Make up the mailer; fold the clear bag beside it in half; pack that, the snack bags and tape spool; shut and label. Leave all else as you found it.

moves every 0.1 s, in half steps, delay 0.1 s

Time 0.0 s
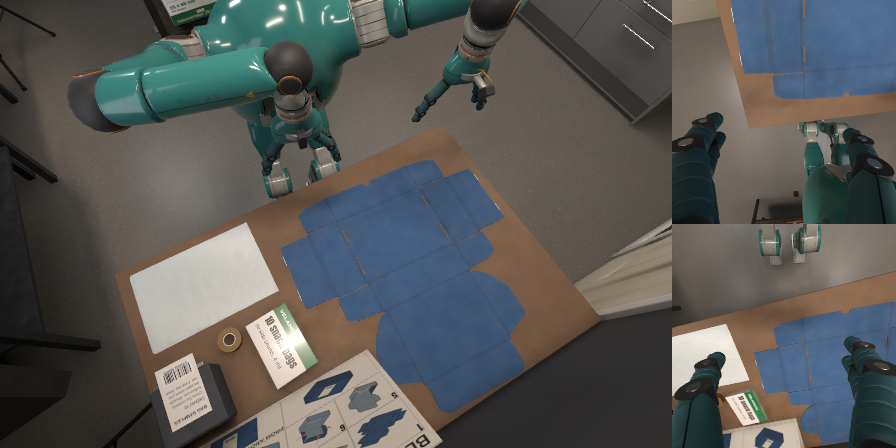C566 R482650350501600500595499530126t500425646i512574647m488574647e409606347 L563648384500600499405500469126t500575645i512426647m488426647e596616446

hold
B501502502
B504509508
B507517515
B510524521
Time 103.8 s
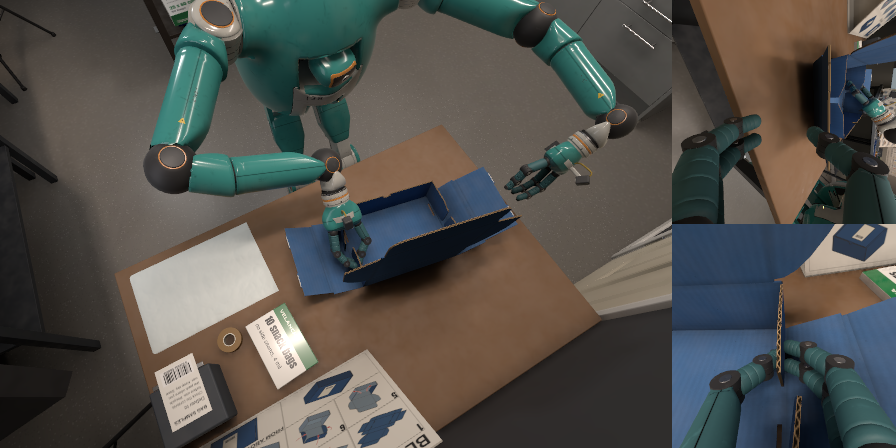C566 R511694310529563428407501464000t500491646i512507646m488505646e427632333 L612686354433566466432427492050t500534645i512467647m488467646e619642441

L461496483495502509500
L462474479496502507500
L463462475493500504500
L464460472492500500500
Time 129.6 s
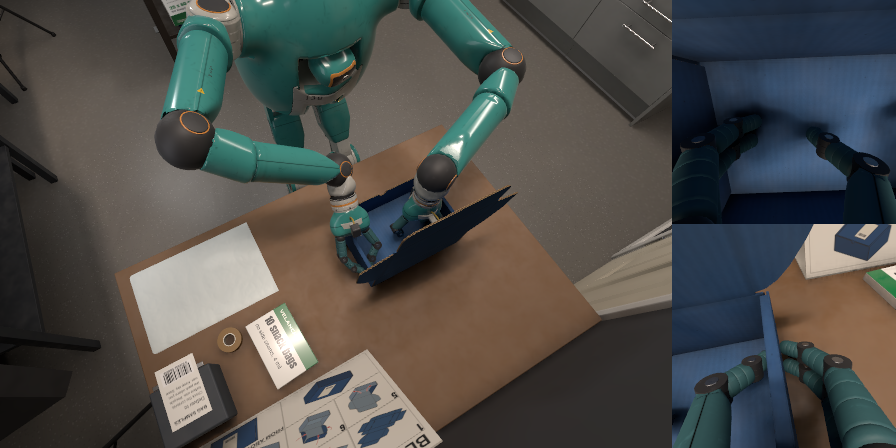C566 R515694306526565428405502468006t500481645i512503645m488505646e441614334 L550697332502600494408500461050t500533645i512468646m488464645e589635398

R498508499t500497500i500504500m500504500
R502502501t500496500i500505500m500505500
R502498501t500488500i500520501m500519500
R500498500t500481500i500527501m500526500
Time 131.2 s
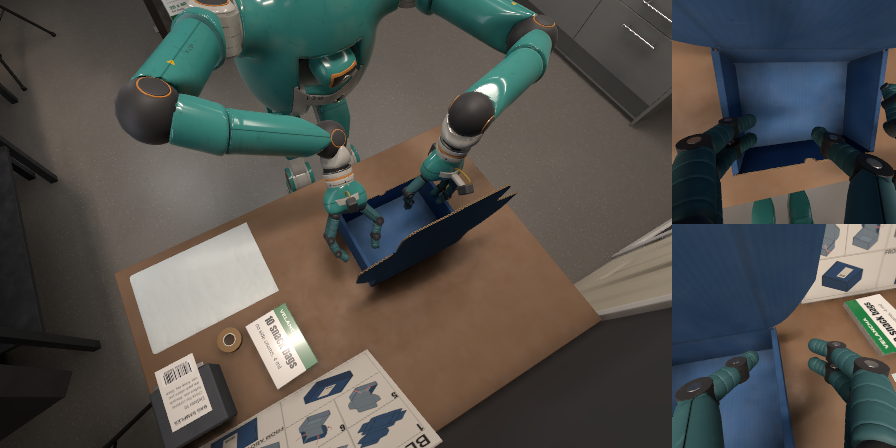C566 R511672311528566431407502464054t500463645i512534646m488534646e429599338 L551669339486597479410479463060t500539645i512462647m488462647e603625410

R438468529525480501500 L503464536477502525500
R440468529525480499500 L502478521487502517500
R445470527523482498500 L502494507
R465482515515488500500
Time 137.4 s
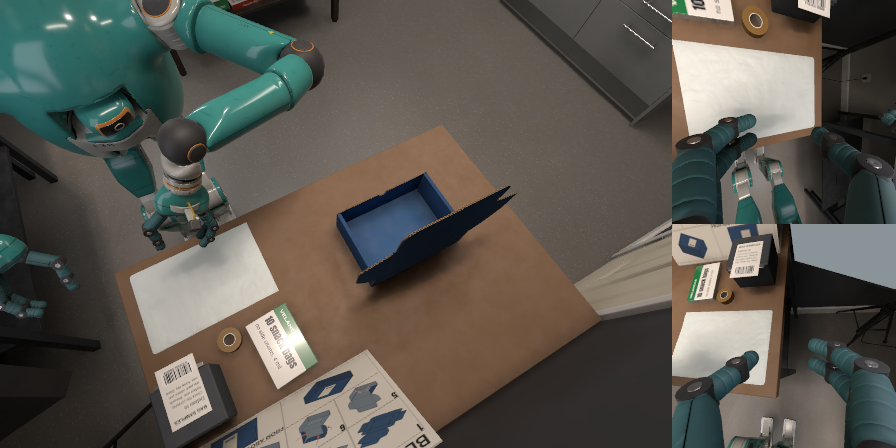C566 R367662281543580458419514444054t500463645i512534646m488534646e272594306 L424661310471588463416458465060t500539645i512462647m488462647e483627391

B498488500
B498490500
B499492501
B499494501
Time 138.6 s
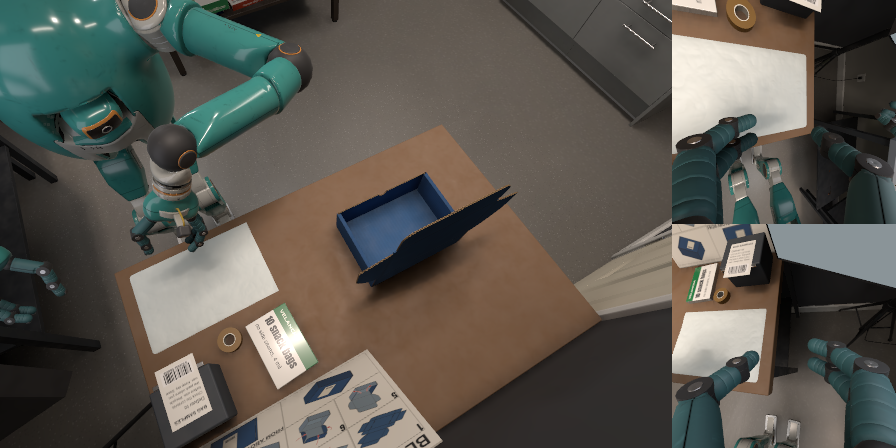C566 R362665279548579462420522444051t500465645i512533646m488533646e264595303 L420663308467587463419454465058t500538645i512463647m488464647e477628390

R511536489522500473500t500504500i500496500m500495500 L525522490498502524500t500495500i500505500m500506500
R509538488522502473500t500503500i500496500m500495500 L525524492498502524500t500495500i500505500m500506500
R509536490524502473500i500496500m500495500 L527524493498502522500t500495500i500505500m500506500
R509536490523500475500t500499500i500499500m500501500 L527526493500502523500t500495500i500506500m500506500
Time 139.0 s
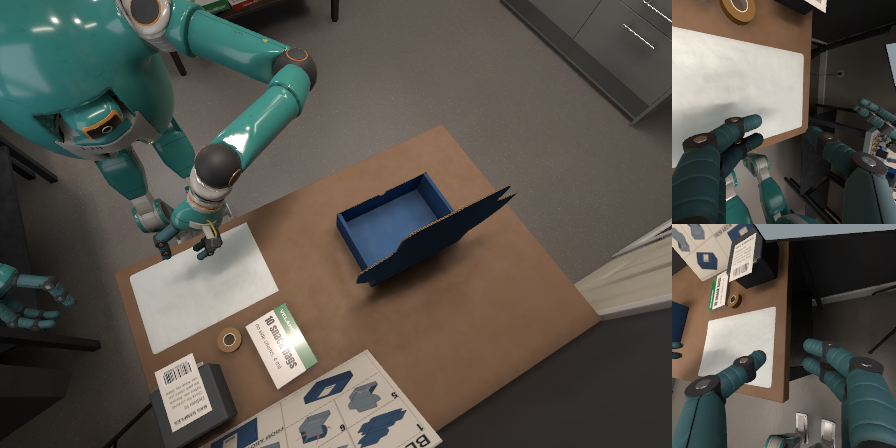C566 R365673277563574474426546451039t500472645i512529646m488527646e260601303 L425668306451579463428439467045t500532646i512469647m488470647e478636396

R509536490521500475500t500507498i500495499m500495499e504516493 L523526492499502525500t500495500i500506500m500506500
R508532492518502478500t500501500i500498500m500499500 L519528491499502520500t500495500i500506500m500506500
R508526494515502481500t500506499i500495499m500494499 L513530491498502516500t500495500i500506500m500506500
R506526493515502483500t500498501i500500501m500500501e500526492 L508530492498502514500t500495500i500506500m500506500
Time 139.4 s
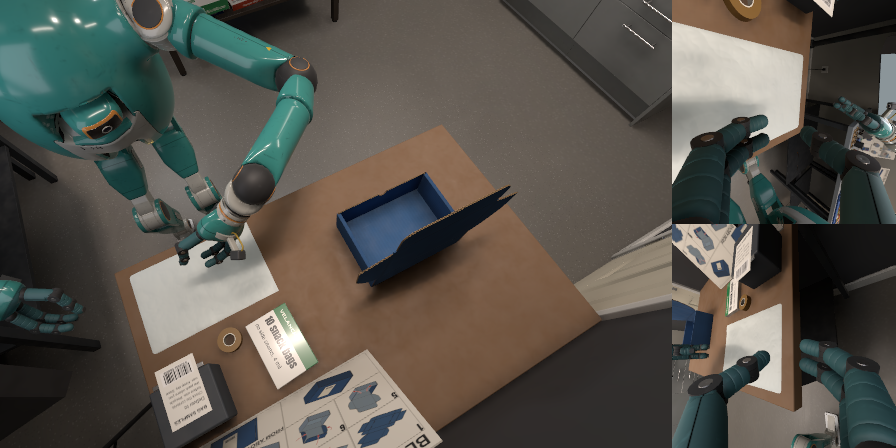C566 R367680275575565484435565460032t500476644i512525646m488525646e261605302 L430674304438570463438428469033t500526646i512475647m488477647e478643398

R508528492513502483500e494546490 L502530492499502510500t500495500i500506500m500506500
R508530494512500485500e486566492 L494534492500502506500t500495500i500506500m500506500
R509532496512500487500m500501500e482578497 L490534491501500504500t500495500i500506500m500506500e493514494
R511540499512500487500e488582499 L486536490t500495500i500506500m500506500e489518493
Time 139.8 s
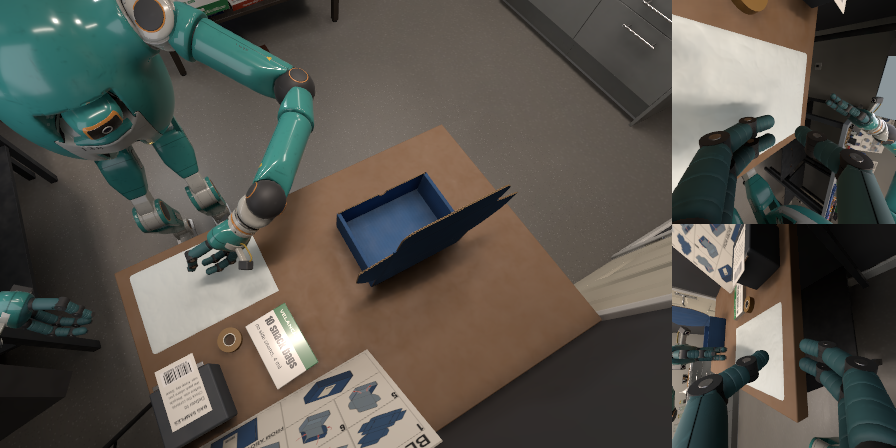C566 R370687274582556490444577469033t500474645i512525647m488525647e259619300 L429682302433565464443424470018t500519645i512483647m488485647e476650397

R517564505509500490500e504582493 L481548487t500495500i500506500m500506500e486528490
R521574508504502493500e515576492 L478552488500500500500t500495500i500506500m500506500e487528488
R512546508 L488530492t500495500i500506499m500507499
R503512503 Lt500495500i500506499m500506499
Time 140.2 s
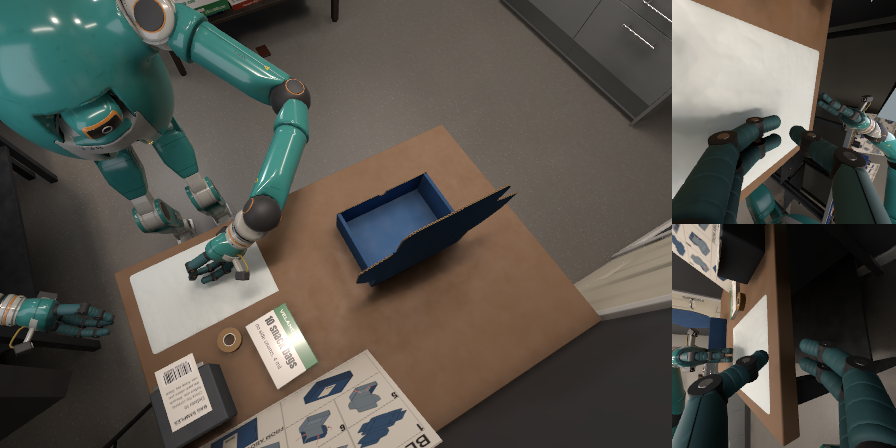C566 R373699275585552492448581473034t500474645i512525647m488525647e260632298 L426691300432564464443424469007t500514646i512489647m488491647e474654395

L499500502t500495500i500506500
Lt500495500
Lt500495500
Lt500494497i500504498m500505498
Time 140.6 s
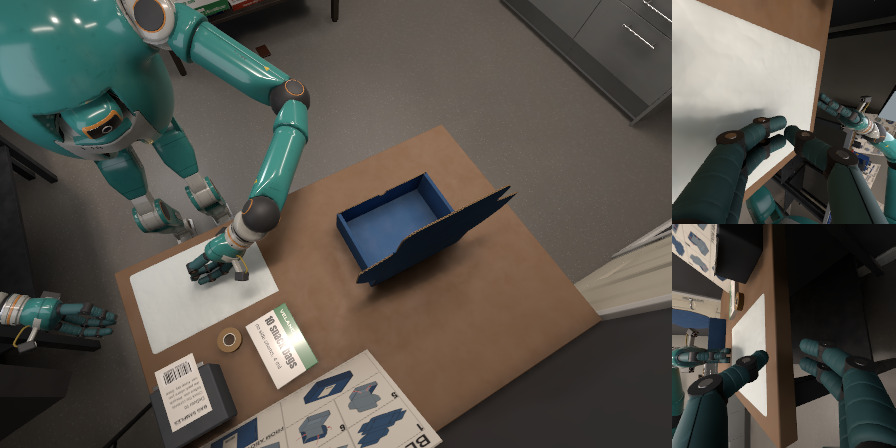C566 R373699275585552492448581472034t500474645i512525647m488525647e261633298 L426691300433565464443424470000t500508646i512495647m488495646e474655395

R500498500 L502498501t500484491i500513493m500513494
L502496501t500475484i500521488m500521489
R500498500 Lt500483490i500514493m500514493
Lt500490495i500508496m500508496
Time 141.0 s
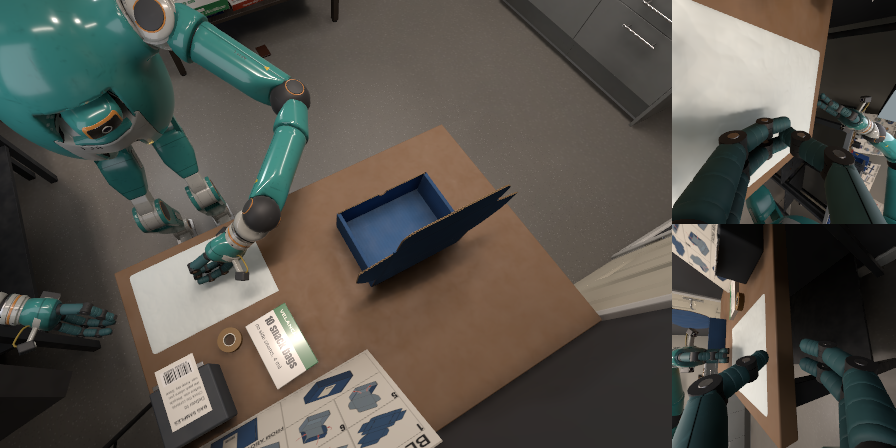C566 R373699275585552492448581472034t500474645i512525647m488525647e261633298 L426690300433565464443424470000t500502643i512499645m488499645e474654395

Lt500498499i500502499m500502499
Lt500502501i500498501m500498501
R505502504 L500516500t500502500
R511504505 L500538500
R514506508 L500542500
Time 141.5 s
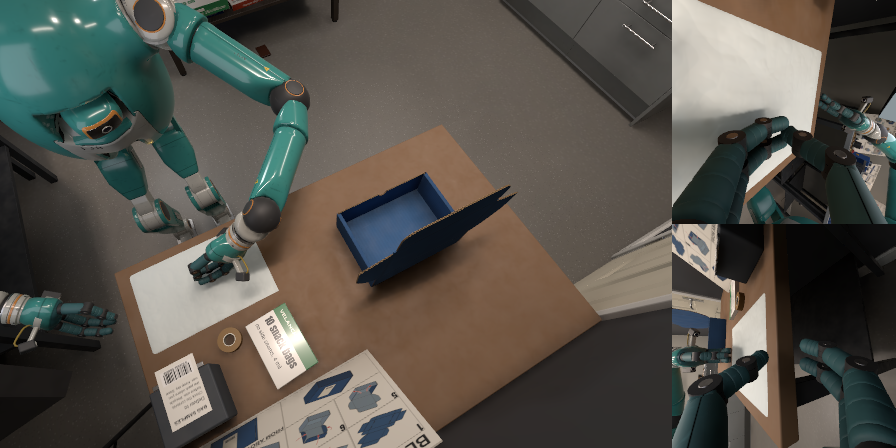C566 R374699276585552492448581472034t500474645i512525647m488525647e261633298 L426693300433565464443424470000t500505644i512497646m488497646e474655395

R513506506 L500528500
R509506506 L498514499
Lt500492496i500506497m500507497
Lt500479488i500515491m500516491
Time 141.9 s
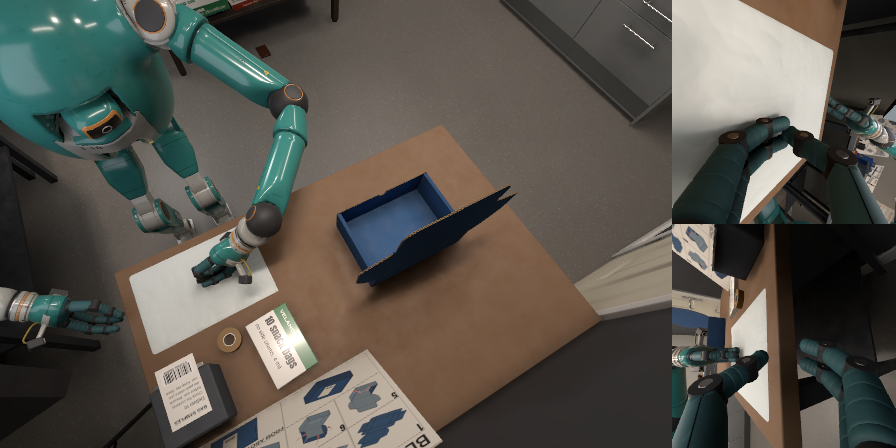C566 R376700277585552492448581472034t500474645i512525647m488525647e264632296 L426697300433564464443423470000t500506644i512498646m488498646e472658395

Lt500470479i500522486m500524485
Lt500472480
L500506500t500474481
L500506500t500478484i500518489m500518488
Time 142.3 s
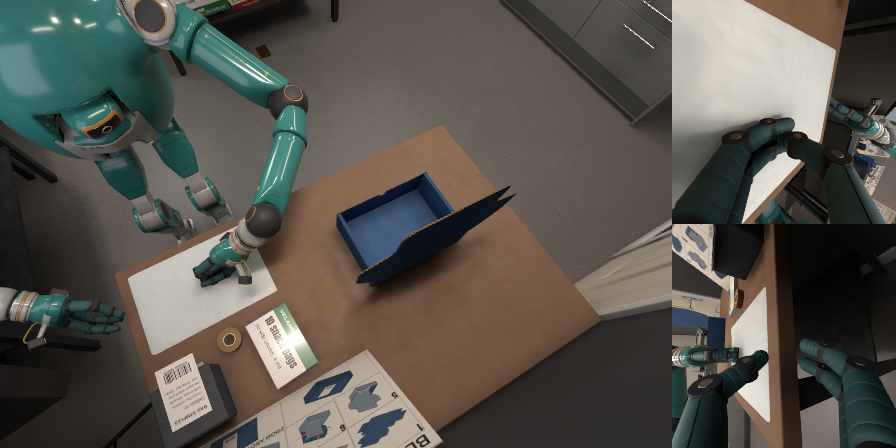C566 R376700277585552492448581472034t500474645i512525647m488525647e264632296 L426698300433565464443424470000t500499641i512503643m488504643e472658395

L500506500
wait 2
L500506500i500516490m500517489
L500510500
hold
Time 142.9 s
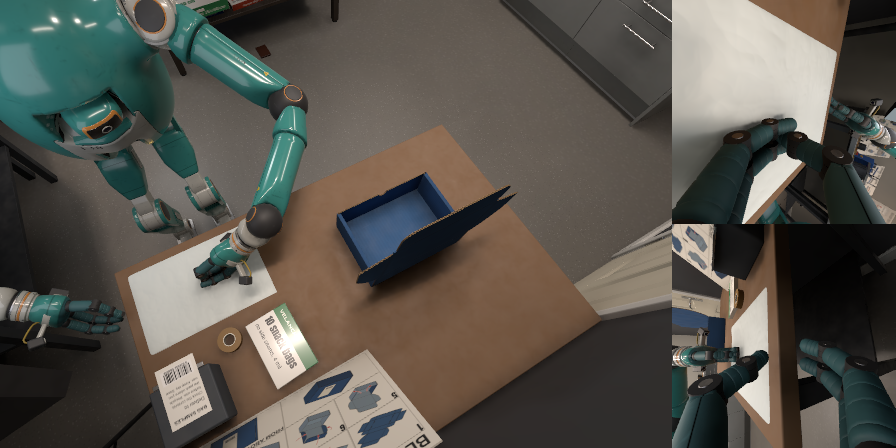C566 R376700277585552492448581472034t500474645i512525647m488525647e264632296 L426698300433565464443424470000t500498641i512505642m488505642e472658395

Lt500480486
hold
L499506502t500479485i500515491m500516490
R501500498 Lt500478486i500517490m500517490
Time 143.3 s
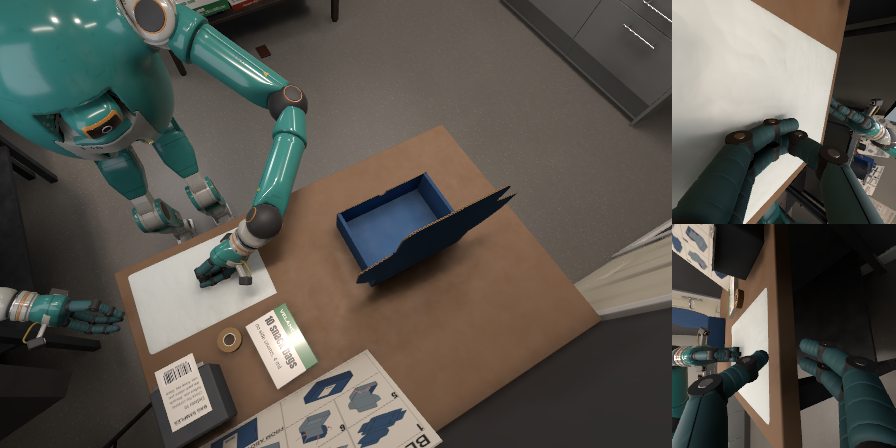C566 R376700277585552492448581472034t500474645i512525647m488525647e264632296 L426699300433564464443423470000t500495640i512507641m488507641e472659395

L499510502t500479486
L483510495t500479486i500518489m500517489
L460510487t500478485
L449510482
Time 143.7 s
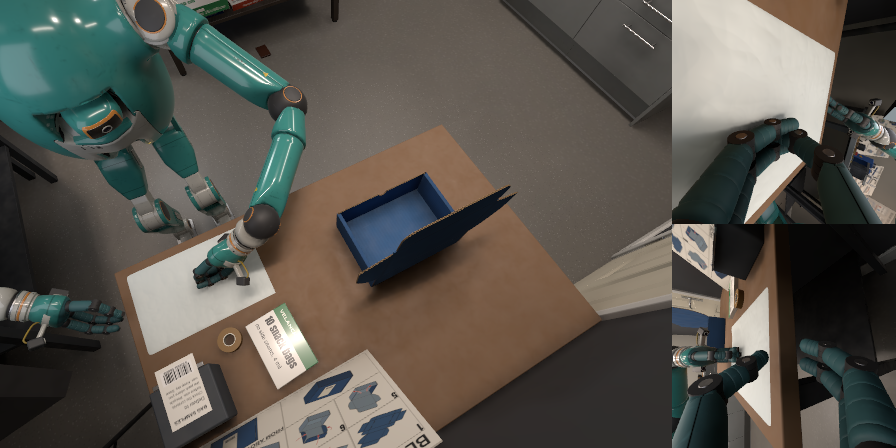C566 R376700277585552492448581472034t500474645i512525647m488525647e264632296 L423698299433564463443423470000t500494640i512507643m488508642e472659394

L447512481
L446512483t500479484
L448512484
L466512489
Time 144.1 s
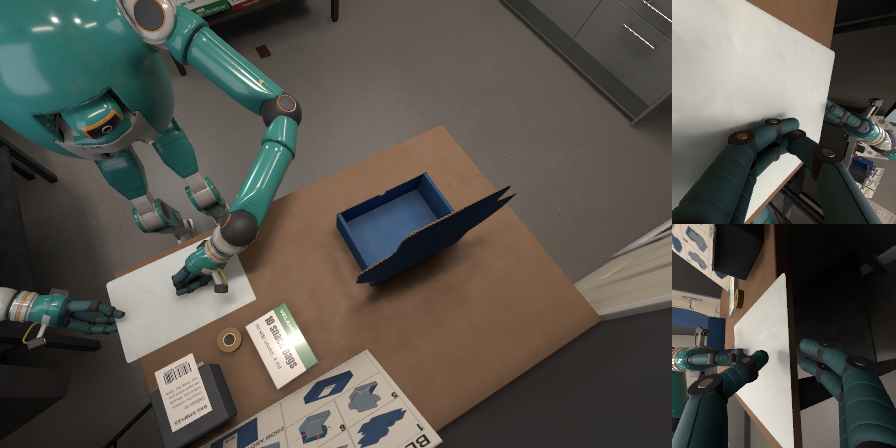C566 R376700277585552492448581472034t500474645i512525647m488525647e264632296 L412698295433564463443423470000t500493640i512508643m488507642e469660389

hold
L496512501
hold
hold
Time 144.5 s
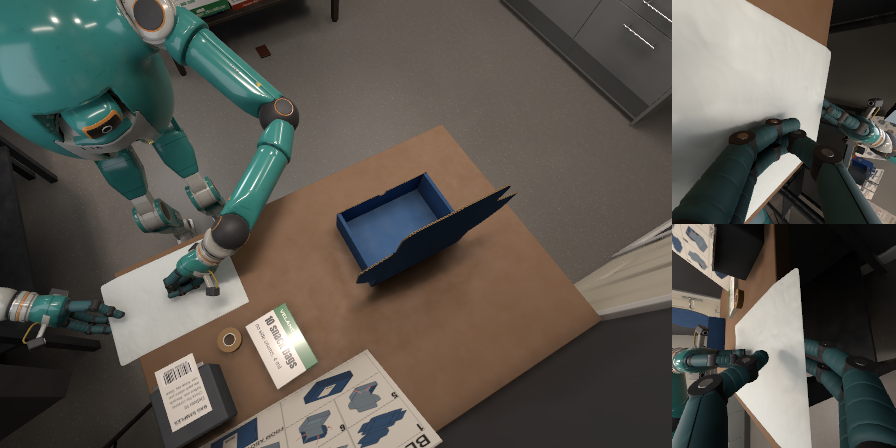C566 R376700277585552492448581472034t500474645i512525647m488525647e264632296 L409698293433564463443423470000t500493640i512509642m488508642e467660387

Lt500480486
hold
hold
Lt500480485
hold
hold
Lt500480485
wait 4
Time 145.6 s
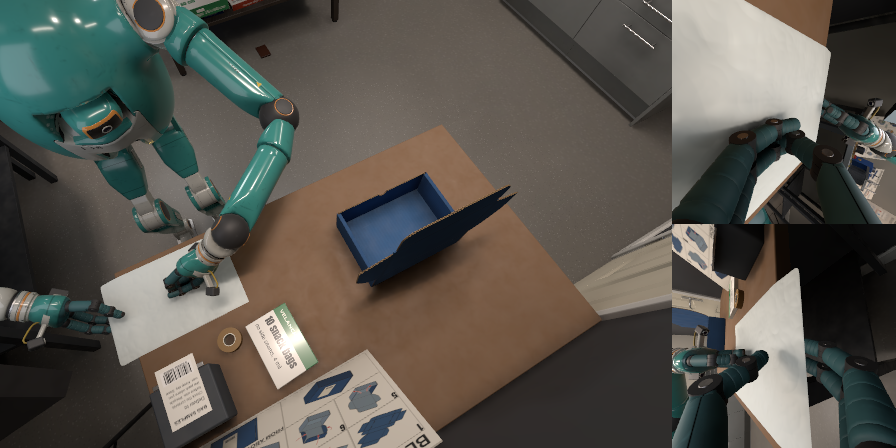C566 R376700277585552492448581472034t500474645i512525647m488525647e264632296 L409698294433564463443423470000t500493640i512509642m488508642e467660387

Lm500516489
hold
hold
hold
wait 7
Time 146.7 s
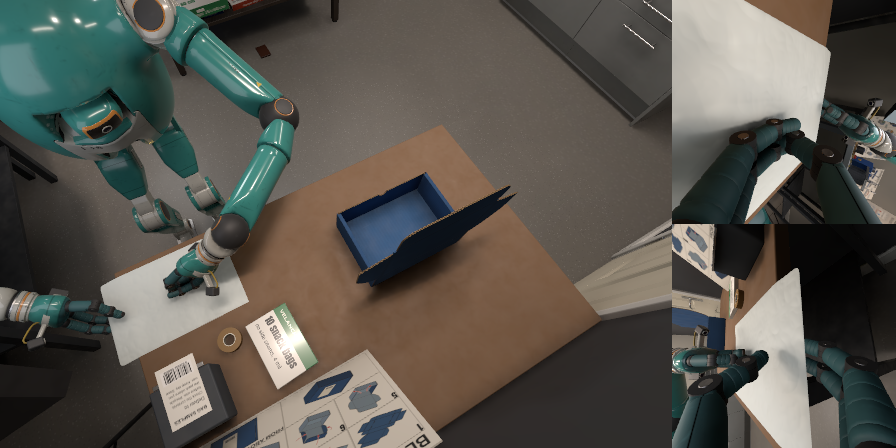C566 R376700277585552492448581472034t500474645i512525647m488525647e264632296 L409698294433564463443423470000t500492640i512509642m488509642e467660387

hold
hold
hold
hold
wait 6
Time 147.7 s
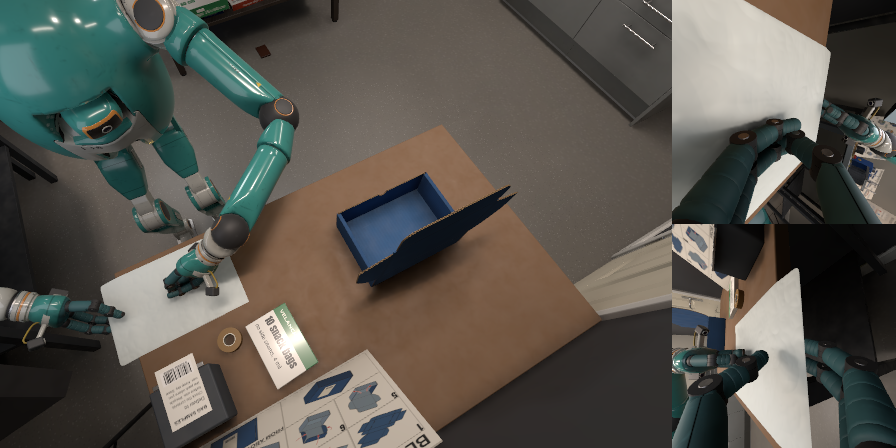C566 R376700277585552492448581472034t500474645i512525647m488525647e264632296 L409698293433564463444423470000t500492640i512509642m488509642e467660387

hold
hold
hold
hold
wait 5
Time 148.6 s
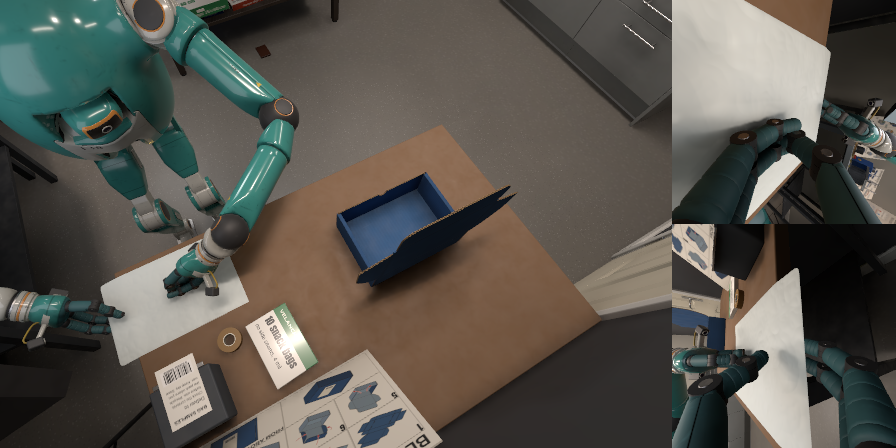C566 R376700277585552492448581472034t500474645i512525647m488525647e264632296 L409698293432564463444423470000t500492640i512510642m488509642e467660387

hold
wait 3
Ri500499500m500499500 L501510502
Rt500504500i500495500m500495500 L507492504t500485489i500511492m500512492
R499502498 L519474505t500489493i500507495m500508495
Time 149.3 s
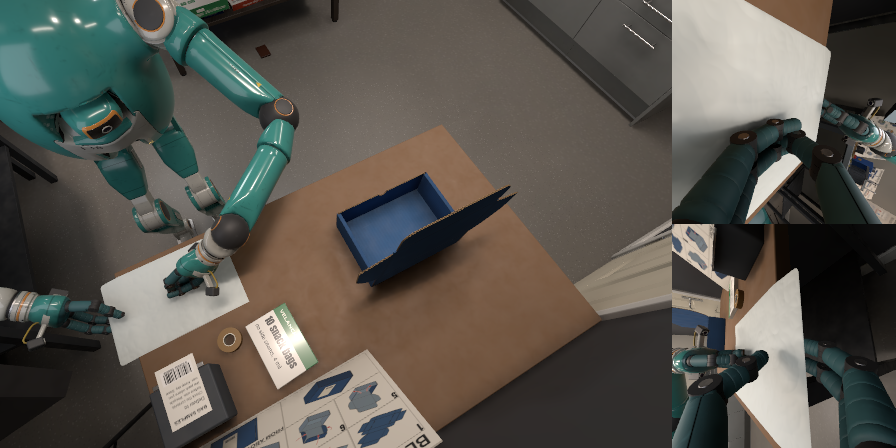C566 R376700277585552492448581472033t500474645i512525647m488525647e264632296 L409698294432564464443423470000t500492639i512510642m488509642e467660387

R497500497t500504500i500495500m500495500 L551470503t500493496i500505497m500505497
R494502498t500504500i500495500m500495500 L583484506t500495497i500504498m500504498
R494502498t500504500i500495500m500495500 L598494506t500496498i500503498m500504498
R497502497t500504500i500495500m500495500 L600498504500502500500t500513505i500488504m500489504
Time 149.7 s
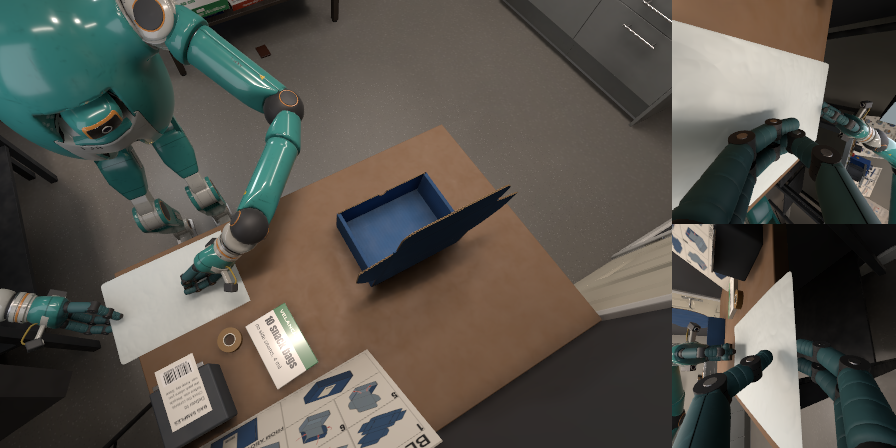C566 R375700276585552492448581472022t500480645i512519647m488518647e263633297 L423693295433565464443424469000t500493640i512508643m488507643e470657389

R497502497t500504500i500495500m500495500 L600498504m500489504
R496502499t500504500i500495500m500495500 L592500504
R497500497t500504500i500495500m500495500 L559510504i500490504m500490504
R497502497t500504501i500495500m500495500 L525520501
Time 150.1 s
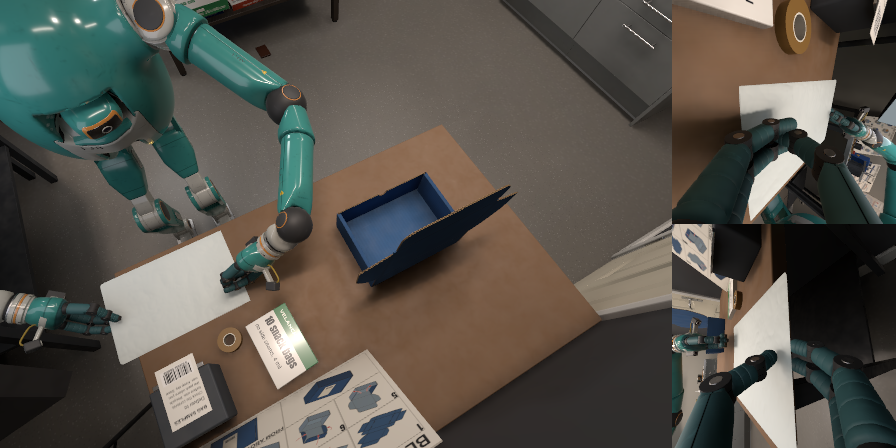C566 R374700276585552492448581472011t500484645i512513647m488513647e262633297 L443693296432564464443423470000t500494640i512505643m488505643e472654391

Rt500504501i500495500m500495500 L506524500500500500500t500512505i500489504
Rt500505500i500495500m500495500 L502522501m500490504
Rt500506500i500494500m500494500 L500514500m500489504
Rt500506500i500494500m500494500 Lt500512505
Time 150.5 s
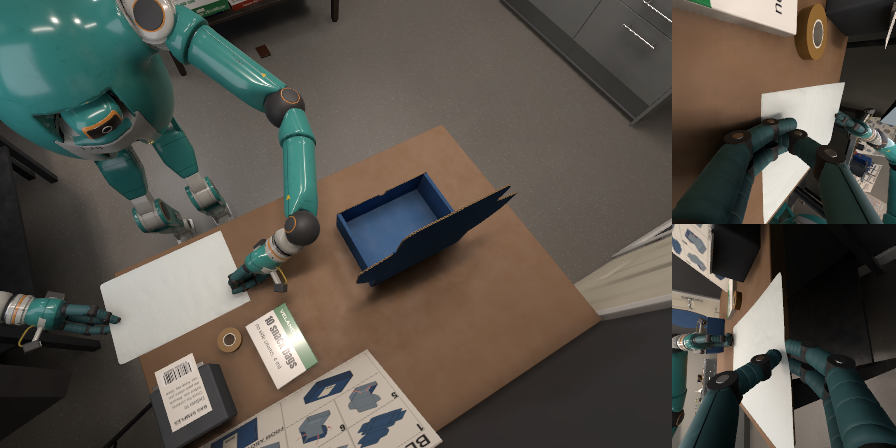C566 R374701275585552492448581472001t500490646i512508647m488507647e262634298 L445698296432564464443423470000t500495640i512505642m488505643e471656390

Rt500505500i500494500m500494500 Lt500513505i500488505
Rt500506499i500495499
Rt500505498m500496498 Lt500513505m500488505
Rt500510495i500492496m500492496 Lt500513505
Rt500514494i500489495m500489495 Li500487505m500487505
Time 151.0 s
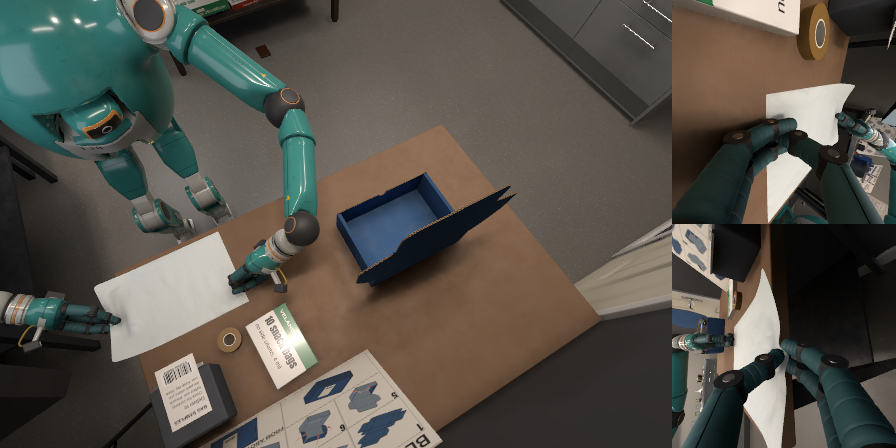C566 R374701275585552492448581472000t500492647i512505648m488504648e262634298 L445698296432564464443423470000t500495639i512505642m488505643e471656390

Rt500515493i500488494m500488494 Lt500513505i500487506
Rm500488495 L500506500
L500510500t500514505
R500500500 L500508500
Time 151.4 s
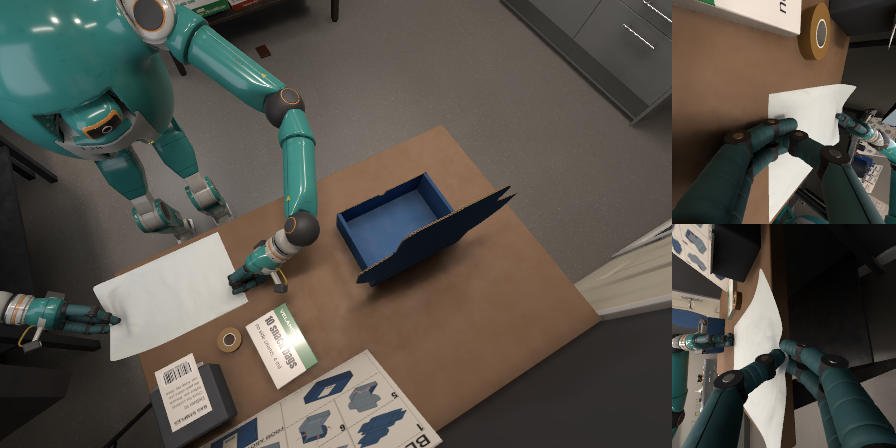C566 R374701275585552492448581472000t500493646i512504648m488504648e262634298 L445699296432564464443423470000t500496639i512506642m488506642e471656390

Lt500506503i500494504m500494504
Lt500501502i500497503m500498503
Lt500499501i500499502m500499502
Lt500498501
Lm500499501
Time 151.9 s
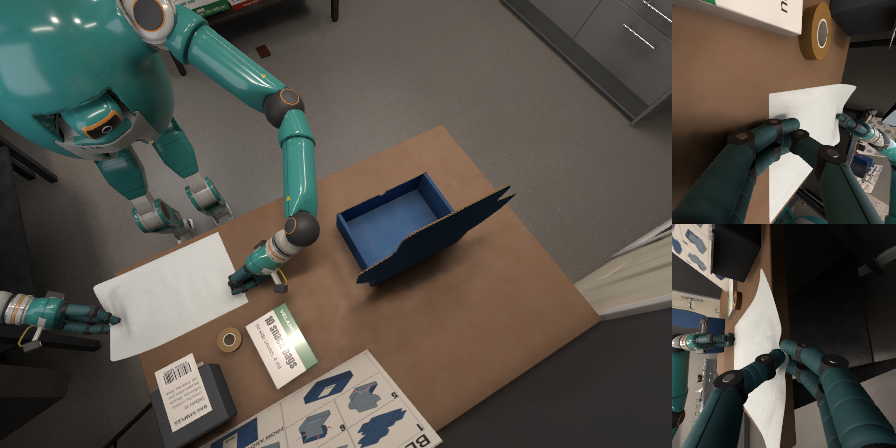C566 R374701275585552492448581472000t500493646i512504648m488504648e262634298 L445699296432564464443423470000t500496639i512508642m488508642e470657390

L500508500i500499501
L500514500
Lt500498500
hold
hold
Lm500499500
Lm500501500
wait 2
Lt500497500
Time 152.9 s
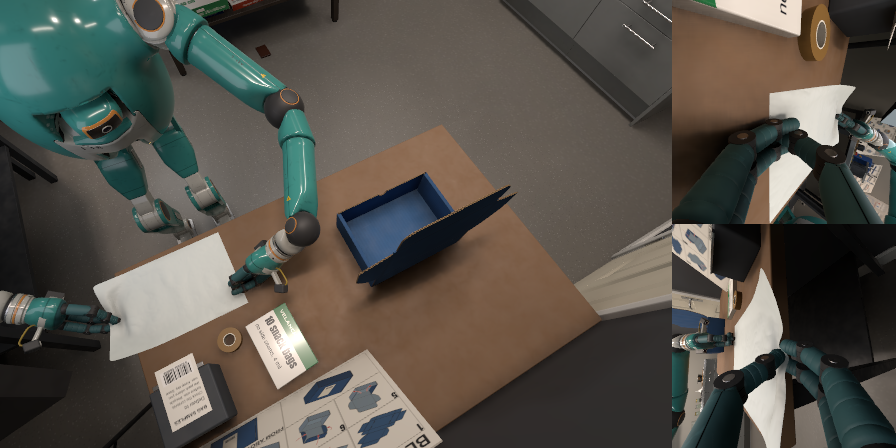C566 R374701276585552492448581472000t500493646i512504648m488504648e262634298 L445699296432564464443423470000t500495641i512508643m488508643e470657390

Lt500497500
hold
Lm500500499
Li500500499
Lt500516507i500493503m500493503
Lt500536504i500495502m500496502
Lt500533503i500499501m500499501
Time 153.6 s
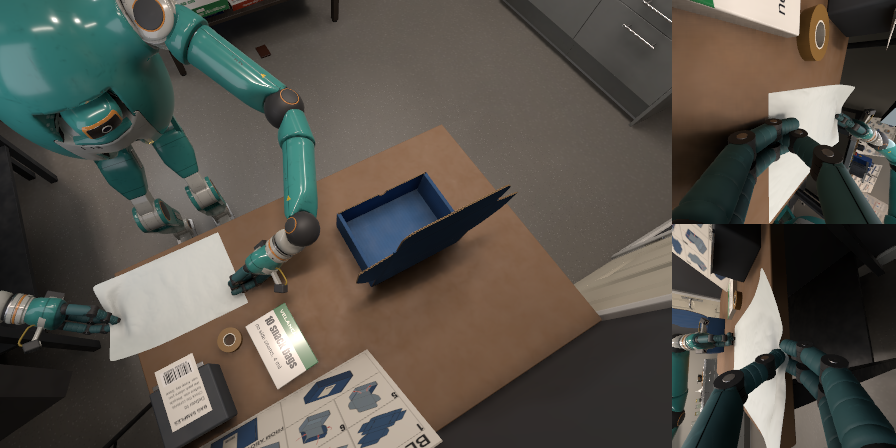C566 R374701276585552492448581472000t500493646i512504648m488504648e262634298 L445698296432564464443423471000t500496641i512507643m488507643e470657390

Lt500527503i500499500m500499500
hold
Lt500555508i500485508m500485508
Lt500556508m500484508
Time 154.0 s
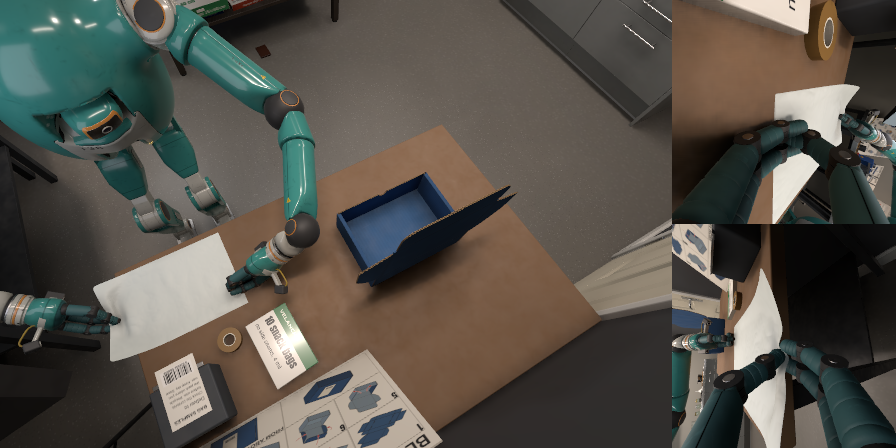C566 R374701275585552492448581472000t500493646i512504648m488504648e262634298 L445700296432564464443423470000t500506638i512516638m488516639e470657390

Re498506501
Re497514503 Lt500529499
Re492518506 Lt500511498
Re490520508 Lt500505499
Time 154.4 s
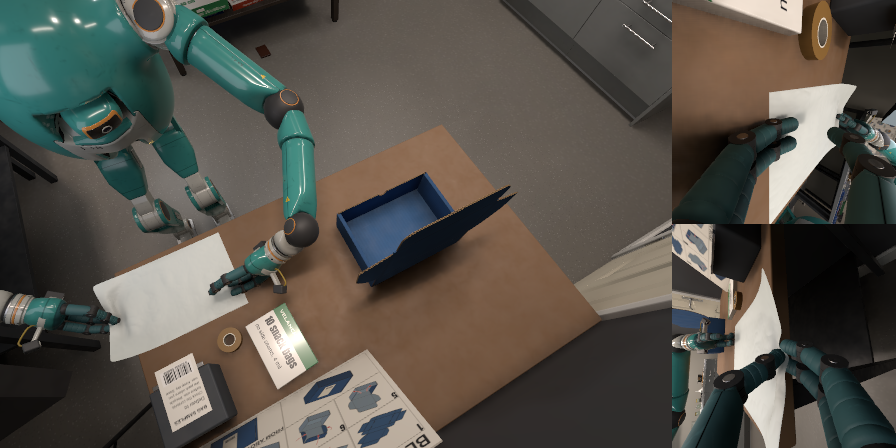C566 R374701275585552492448581472000t500493646i512504648m488504648e261635298 L444699296432564464443423470036t500560646i512507644m488507644e470657390

Re490524508 Lt500501499
R502498501e490522508 Lt500496500
R505476504498500508500e498486499 Lt500490500
R507452504494500515500 Lt500487500
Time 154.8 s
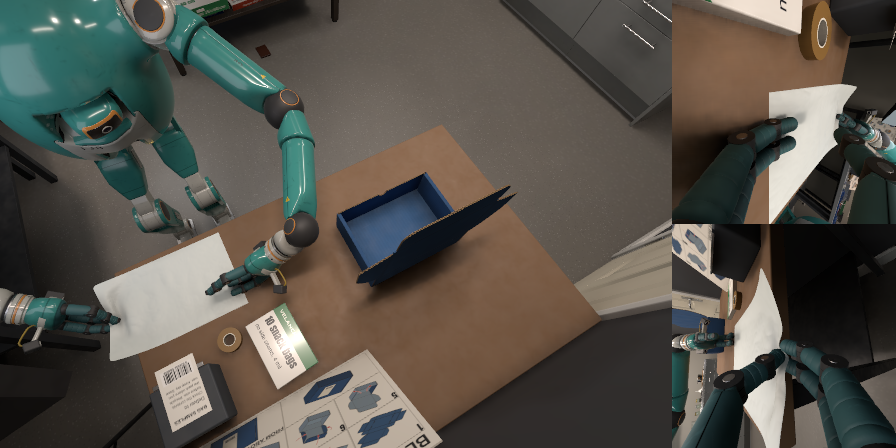C566 R374701276585552492448581472000t500493646i512504648m488504648e259640300 L444699296432564464443423470040t500564645i512506644m488506644e470657390

R513438506489500518500 Lt500487500
R518436509488500522500 Lt500489500i500494502
R520434510488500522500 L498510499t500492500
R520436510490500522500 L491510495t500494500
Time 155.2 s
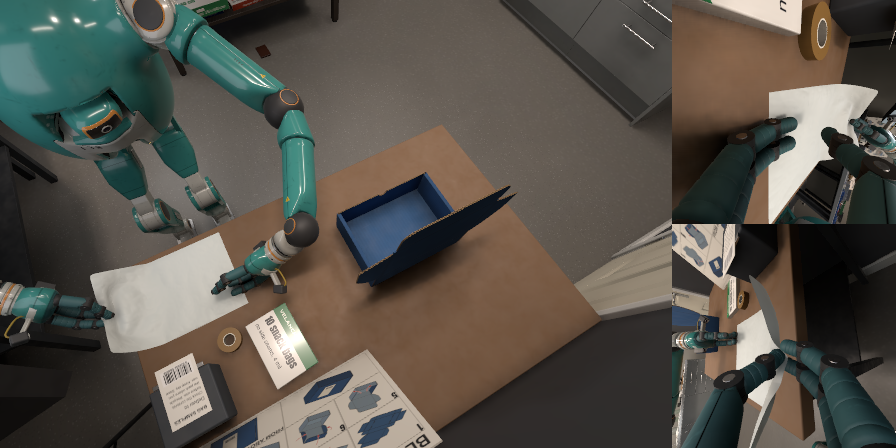C566 R376688277578562488438571467000t500493646i512504648m488504648e261631298 L444699296432564464443423470026t500549646i512506644m488506644e470657390

R522442510490500522500e538460483 L484510491t500495500
R525446513487500524500e545460481 L476512489t500495500
R531454515487500525500e558470478 L476512489t500495500
R533464517486500527500e572474478 L478512490t500495500
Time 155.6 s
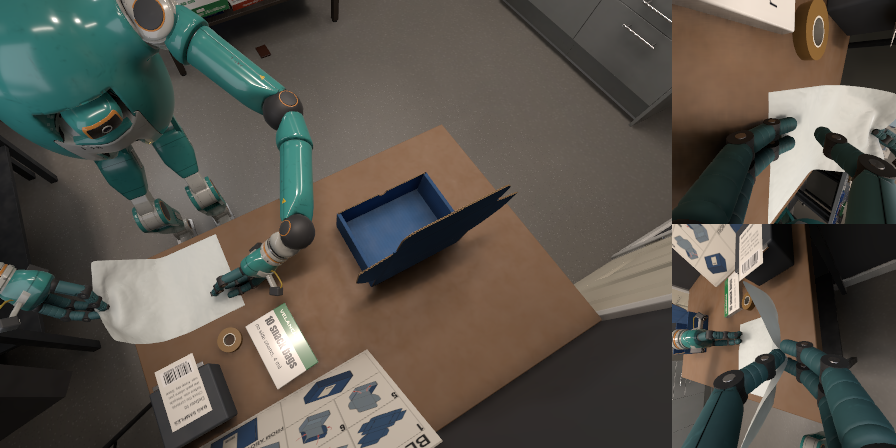C566 R381675279566573482427557461000t500493646i512504648m488504648e269623294 L442699294432564464443423470019t500542646i512505644m488505644e470657388

R533474517483500531500i500489495 L478512490t500495500
R529480514483500533500 L476512489t500495500
R528486512483500533500 L476512489t500495500
R529492514483500533500 L476512489t500495500
